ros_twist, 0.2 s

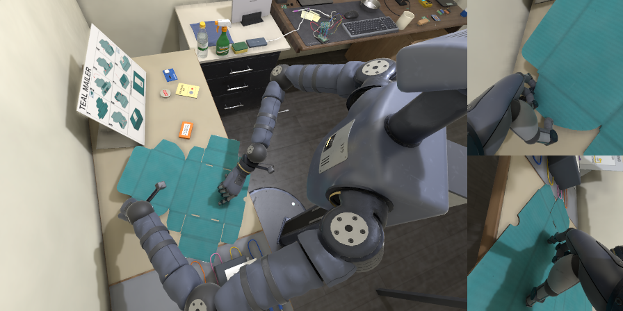R 357 90 832, 49 10 -87, -19 98 1, 74, tips 14 -14 122, 16 106 124, 6 44 74, -10 40 66, -22 39 59. L 592 301 842, -20 3 -98, -97 12 21, 29, tips 16 -17 106, 16 -78 108, 6 -44 75, -9 -40 66, -22 -39 59. Base. Camera 313 380 1747, 6 -44 -90, -92 -38 12

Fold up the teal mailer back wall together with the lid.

right_twist: {linear: {x: 0.000, y: 0.000, z: 0.000}, angular: {x: 0.00, y: 0.00, z: 0.00}}
right_gripper: {position: 0.059}
right_thumb: {thumb_x: 0.000, thumb_y: 0.000, thumb_z: 0.000}
right_index: {index_x: 0.000, index_y: 0.000, index_z: 0.000}
right_middle: {middle_x: 0.000, middle_y: 0.000, middle_z: 0.000}
right_ring: {ring_x: 0.000, ring_y: 0.000, ring_z: 0.000}
right_little: {little_x: 0.000, little_y: 0.000, little_z: 0.000}
left_twist: {linear: {x: -0.052, y: -0.032, z: 0.158}, angular: {x: 0.00, y: 0.00, z: 0.00}}
left_gripper: {position: 0.028}
left_thumb: {thumb_x: 0.000, thumb_y: 0.000, thumb_z: 0.000}
left_index: {index_x: 0.000, index_y: 0.000, index_z: 0.000}
left_middle: {middle_x: 0.000, middle_y: 0.000, middle_z: 0.000}
left_ring: {ring_x: 0.000, ring_y: 0.000, ring_z: 0.000}
left_little: {little_x: 0.000, little_y: 0.000, little_z: 0.000}
cmd_vel: {linear: {x: 0.000, y: 0.000}, angular: {z: 0.00}}
